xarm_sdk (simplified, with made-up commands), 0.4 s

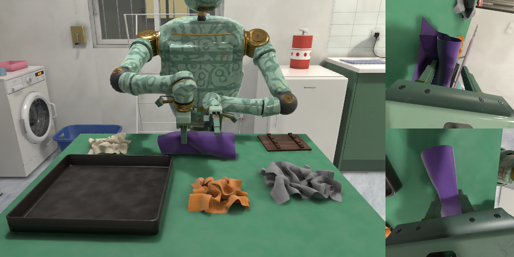R 470 -45 70, -25 -3 -97, -97 -6 25, 39. L 479 72 67, 93 6 -37, 37 3 93, 58. Base. Camera 1461 57 479, -93 -7 -36, -7 100 -1
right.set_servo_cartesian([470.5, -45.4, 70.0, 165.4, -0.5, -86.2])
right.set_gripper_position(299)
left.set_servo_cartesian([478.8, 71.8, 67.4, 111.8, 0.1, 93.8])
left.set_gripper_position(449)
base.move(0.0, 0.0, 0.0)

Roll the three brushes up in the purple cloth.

right.set_servo_cartesian([470.5, -45.5, 70.1, 165.4, -0.5, -86.2])
right.set_gripper_position(236)
left.set_servo_cartesian([479.0, 71.9, 68.4, 104.3, 0.2, 93.3])
left.set_gripper_position(387)
base.move(0.0, 0.1, 0.0)
